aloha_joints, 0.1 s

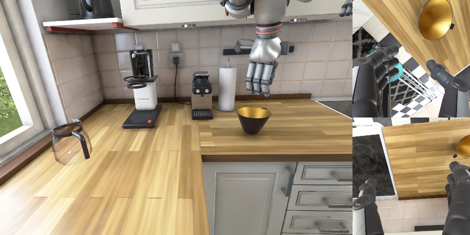R joints 123 -18 -80 32 109 -115 -33, 596 80 1296, 0 0 -100, 0 100 0, 126, tips 0 -75 145, 23 74 147, 0 74 147, -23 74 147. L joints -3 115 3 108 -63 67 -24, 467 432 1094, 24 -14 -96, 72 -64 27, 50, tips 0 37 145, 23 -31 147, 0 -31 147, -23 -31 147. Torso joints 671. Base. Camera -129 655 1238, 92 8 -38, 7 -100 -5
[-0.045, 2.004, 0.049, 1.885, -1.093, 1.168, -0.424, 0.40, 0.000, 0.037, 0.145, 0.023, -0.031, 0.147, 0.000, -0.031, 0.147, -0.023, -0.031, 0.147, 2.143, -0.314, -1.395, 0.565, 1.897, -2.010, -0.570, 1.00, 0.000, -0.075, 0.145, 0.023, 0.074, 0.147, 0.000, 0.074, 0.147, -0.023, 0.074, 0.147, 0.671, 0.000, 0.000, 0.000]

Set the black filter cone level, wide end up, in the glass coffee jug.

[-0.107, 2.003, 0.039, 1.895, -1.133, 1.043, -0.274, 0.34, 0.000, 0.034, 0.145, 0.023, -0.030, 0.147, 0.000, -0.030, 0.147, -0.023, -0.030, 0.147, 2.143, -0.314, -1.395, 0.563, 1.896, -2.010, -0.571, 1.00, 0.000, -0.075, 0.145, 0.023, 0.074, 0.147, 0.000, 0.074, 0.147, -0.023, 0.074, 0.147, 0.671, 0.000, 0.000, 0.000]
